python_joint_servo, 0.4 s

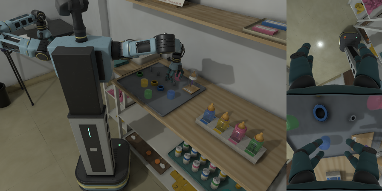R joints 55 136 -84 120 102 -62 42, 175 -557 133, -1 -1 -100, 52 -85 0, 55, tips 18 -36 131, 19 36 131, -19 36 131, -19 -36 131. L joints 21 106 -2 129 -66 95 -54, 328 341 289, 0 0 -100, 0 -100 0, 112, tips 19 66 131, 19 -66 131, -19 -66 131, -19 66 131. Torso joints 722. Base. Camera -974 -339 893, 78 0 -62, 0 -100 0
right.servo_j([0.959, 2.367, -1.469, 2.099, 1.783, -1.076, 0.725])
right.gripper.move(0.055)
right.move_thumb(0.018, -0.036, 0.131)
right.move_index(0.019, 0.036, 0.131)
right.move_middle(-0.019, 0.036, 0.131)
right.move_ring(-0.019, -0.036, 0.131)
left.servo_j([0.364, 1.855, -0.037, 2.244, -1.151, 1.660, -0.937])
left.gripper.move(0.112)
left.move_thumb(0.019, 0.066, 0.131)
left.move_index(0.019, -0.066, 0.131)
left.move_middle(-0.019, -0.066, 0.131)
left.move_ring(-0.019, 0.066, 0.131)
torso.move(0.722)
base.move(0.000, 0.000, 0.000)

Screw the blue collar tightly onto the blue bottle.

right.servo_j([0.897, 2.169, -1.501, 2.273, 1.531, -0.955, 0.900])
right.move_thumb(0.019, -0.036, 0.131)
left.servo_j([0.364, 1.855, -0.039, 2.244, -1.151, 1.659, -0.937])
